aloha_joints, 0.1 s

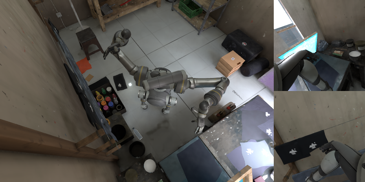R joints 89 124 39 105 101 -103 105, 353 -364 1410, 88 19 -44, 28 -95 15, 81, tips 13 -10 103, 18 89 104, 3 90 105, -11 90 102, -24 88 86. L joints 107 108 -53 141 72 -54 68, 581 342 981, 26 -23 -94, -93 -30 -19, 81, tips 13 10 103, 18 -89 104, 3 -89 105, -11 -90 102, -24 -88 86. Torso joints 82. Camera 953 -10 2253, -42 -13 -90, -24 97 -3
[1.867, 1.886, -0.917, 2.455, 1.262, -0.941, 1.187, 1.00, 0.013, 0.010, 0.103, 0.018, -0.089, 0.104, 0.003, -0.089, 0.105, -0.011, -0.090, 0.102, -0.024, -0.088, 0.086, 1.559, 2.167, 0.677, 1.838, 1.764, -1.806, 1.828, 1.00, 0.013, -0.010, 0.103, 0.018, 0.089, 0.104, 0.003, 0.090, 0.105, -0.011, 0.090, 0.102, -0.024, 0.088, 0.086, 0.082]

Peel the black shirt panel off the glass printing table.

[1.786, 1.876, -1.026, 2.422, 1.060, -0.855, 1.176, 1.00, 0.013, 0.010, 0.103, 0.018, -0.089, 0.104, 0.003, -0.089, 0.105, -0.011, -0.090, 0.102, -0.024, -0.088, 0.086, 1.558, 2.167, 0.676, 1.839, 1.763, -1.805, 1.829, 1.00, 0.013, -0.010, 0.103, 0.018, 0.089, 0.104, 0.003, 0.090, 0.105, -0.011, 0.090, 0.102, -0.024, 0.088, 0.086, 0.082]
